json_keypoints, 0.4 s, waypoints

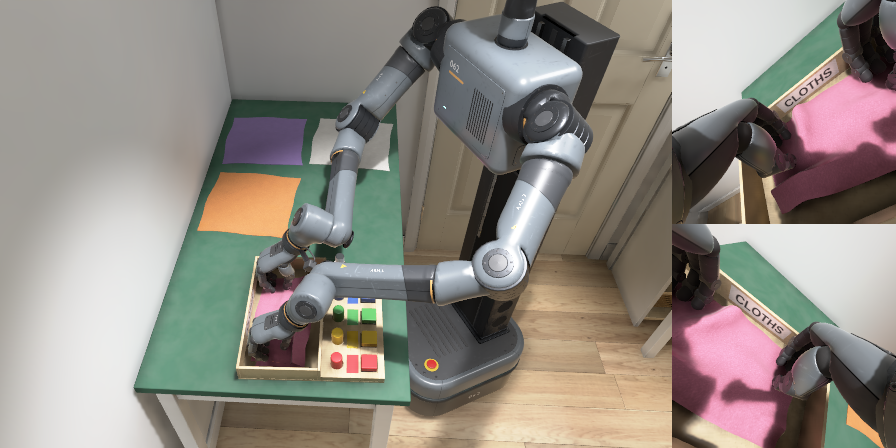R 610 31 28, -9 5 -100, 91 -41 -10, 17, tips 17 31 124, 25 64 125, 6 64 125, -14 63 121. L 673 182 27, -6 3 -100, -91 41 7, 22, tips 16 -28 124, 25 -68 124, 6 -66 124, -14 -66 121. Base. Camera 791 799 1051, -28 -64 -72, -92 40 0
{"right": {"points": [620.9, 25.0, 147.1, 593.9, 38.3, 29.5, 627.1, 23.3, 25.9], "thumb": [17.0, 31.3, 123.7], "index": [25.1, 64.2, 125.1], "middle": [5.6, 64.5, 124.7], "ring": [-14.0, 63.0, 121.2]}, "left": {"points": [680.2, 179.0, 146.5, 653.7, 191.0, 28.1, 692.2, 173.5, 25.3], "thumb": [16.4, -28.2, 123.8], "index": [25.4, -67.9, 124.2], "middle": [5.6, -66.5, 124.3], "ring": [-14.2, -65.7, 121.2]}, "base": [0.0, 0.0, 0.000]}

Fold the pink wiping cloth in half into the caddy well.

{"right": {"points": [613.3, 27.5, 145.3, 581.2, 43.5, 27.8, 629.3, 21.8, 23.6], "thumb": [16.9, 24.6, 123.7], "index": [26.5, 75.3, 125.0], "middle": [5.6, 73.8, 124.7], "ring": [-14.2, 69.6, 121.3]}, "left": {"points": [676.7, 181.6, 144.9, 643.8, 196.4, 27.1, 695.0, 173.2, 23.3], "thumb": [16.3, -22.6, 123.8], "index": [26.7, -76.8, 124.6], "middle": [5.6, -74.8, 124.2], "ring": [-14.4, -71.2, 121.2]}, "base": [-0.2, 0.0, -0.001]}
